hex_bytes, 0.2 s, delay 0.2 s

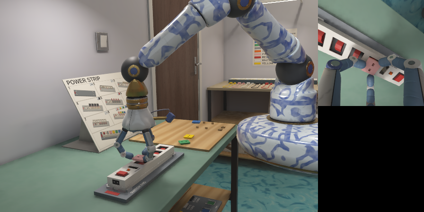R -63 294 763, 1 100 0, -48 1 -88, 36, tips 0 -21 131, 25 13 132, -25 13 132. Base. Camera 348, -1 19 98, 100 4 0

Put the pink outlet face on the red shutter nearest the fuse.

7FE80182F800800800D97800800800800800800800800800800800800
